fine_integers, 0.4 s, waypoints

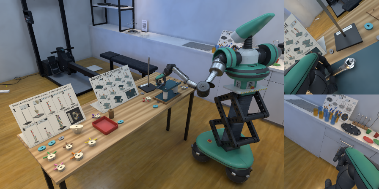R 546 -363 169, 27 22 -94, 64 -77 1, 34, tips 16 13 110, 15 80 110, 6 44 74, -10 40 66, -21 39 60. L 293 614 126, -11 -2 -99, -76 -65 10, 3, tips 18 -33 107, 18 -58 108, 7 -45 63, -10 -43 56, -22 -41 51. Base. Camera -1167 1261 940, 83 -27 -49, -30 -95 1
54634,-36260,16900,-28081,-10142,-5037,3395,1554,1295,10971,1525,8001,11028,610,4377,7445,-997,4003,6595,-2105,3935,5956,29301,61428,12644,27923,-12882,-1433,297,1764,-3348,10650,1832,-5772,10836,659,-4518,6269,-1004,-4304,5575,-2167,-4143,5090,0,0,0

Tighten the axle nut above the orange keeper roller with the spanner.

54651,-36269,16892,-28078,-10140,-5035,3401,1558,1303,10967,1515,7986,11023,629,4368,7480,-1002,4011,6521,-2147,3926,5893,29648,61108,12627,27871,-13008,-1438,0,1664,-3948,10350,1932,-5072,10437,662,-4439,6320,-1018,-4334,5557,-2124,-4143,5087,-7,1,0
